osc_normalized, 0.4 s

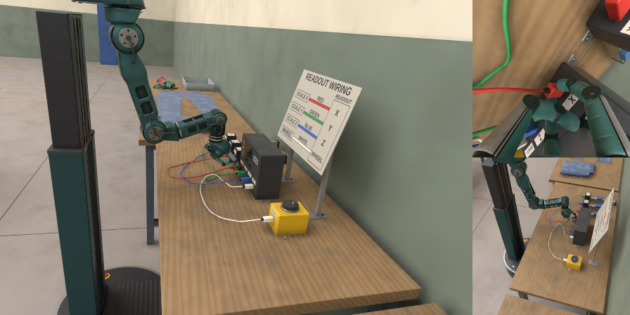R 510 75 45, 63 4 -78, 78 0 63, 28, tips 0 29 106, 16 9 154, -16 9 153. Base. Camera 173 -1224 620, 24 90 -37, 97 -22 9

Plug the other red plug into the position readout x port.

[0.025, 0.001, -0.004, 0.000, 0.000, 0.000, 0.82, 0.000, 0.000, 0.000, 0.000, 0.000, 0.000, 0.000, 0.000, 0.000, 0.000, 0.000, 0.000]
